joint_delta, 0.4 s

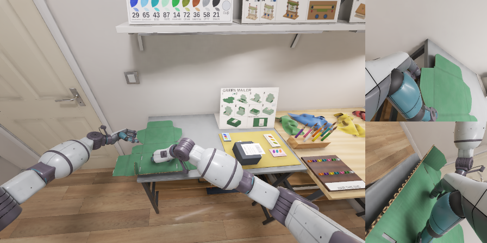R joints 42 27 -56 106 39 -51 -44, 604 77 816, 51 3 -86, -2 100 2, 81, tips 18 -11 152, 19 126 153, 9 54 93. L joints 56 45 -61 62 136 -42 7, 769 254 826, -13 -94 -31, -92 0 38, 47, tips 22 -12 153, 21 -104 154, 8 -54 93. Torso joints 538. Base. Camera 146 -6 1523, 74 -6 -67, -8 -100 0

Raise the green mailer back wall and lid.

R475505494506434546489484t507511503i506486504m500500500 L608490436478415353535503t500502500i501498501m500499500 B500500500
